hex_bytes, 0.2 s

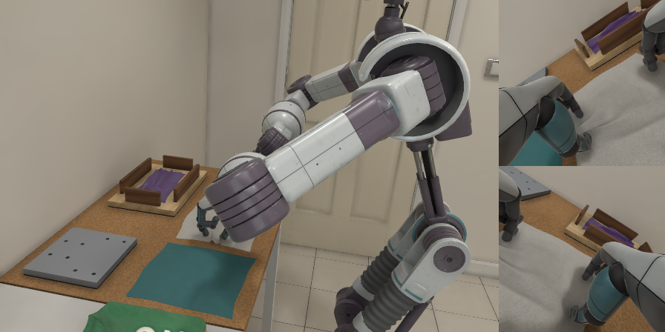R -16 677 1377, -1 100 -6, -97 0 23, 37, tips 21 20 153, 21 100 155, 9 55 91. L -61 678 1185, 1 100 4, 97 0 -23, 19, tips 23 -32 151, 23 -88 153, 9 -54 90. Base. Camera 697, 2 36 93, 100 -6 0

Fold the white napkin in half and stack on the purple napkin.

800800800800800800FFF8118D67C782772A7BC8007FF7E7800800800800800800FFF8027E380680081D8078007F97E3800800800
